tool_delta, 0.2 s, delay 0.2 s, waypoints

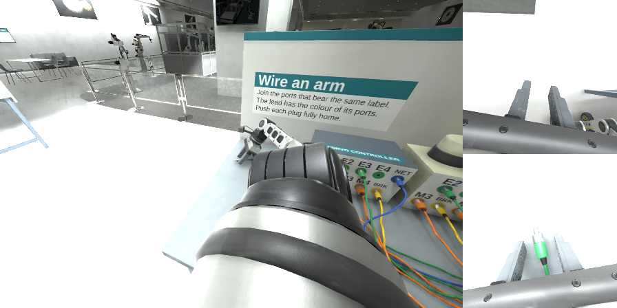R 46 478 618, -53 85 -2, -3 0 100, 44. L -489 330 -335, -37 89 27, 59 0 81, 28. Base. Head -68 36. Camera 495, 0 59 81, 100 0 0

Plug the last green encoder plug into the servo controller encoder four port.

R495500497501496499500 L500500500500500500500 E501500
